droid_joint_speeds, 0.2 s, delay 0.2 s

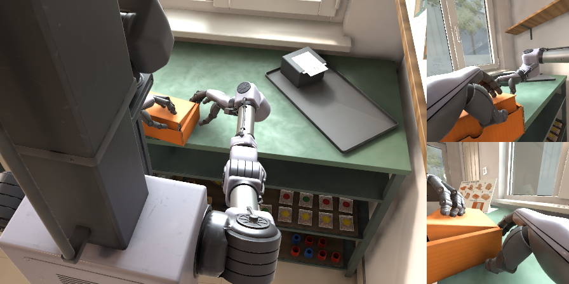R joints 51 -10 44 58 -69 -35, 668 48 836, -19 67 -72, 74 58 34, 61, tips 15 8 124, 24 84 125, 5 85 125, -14 86 122, -36 86 110. L joints 15 6 111 57 -67 -8, 567 114 896, 17 -69 -70, -81 30 -50, 36, tips 15 -22 124, 23 -72 125, 5 -75 125, -14 -80 122, -35 -79 110. Torso joints 357. Base. Camera -305 -255 1866, 63 16 -76, 23 -97 -2

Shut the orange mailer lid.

[0.01, 0.00, -0.01, 0.00, 0.00, 0.00, 0.36, 0.000, 0.000, 0.000, -0.001, 0.009, 0.000, 0.000, 0.000, 0.000, 0.000, 0.000, 0.000, 0.000, 0.000, 0.000, -0.03, 0.01, 0.02, -0.02, -0.03, 0.03, 0.54, 0.000, 0.008, 0.000, 0.000, -0.007, 0.000, 0.000, 0.000, 0.000, 0.000, 0.008, -0.003, 0.002, 0.006, 0.000, 0.000, 0.000, 0.000, 0.00]
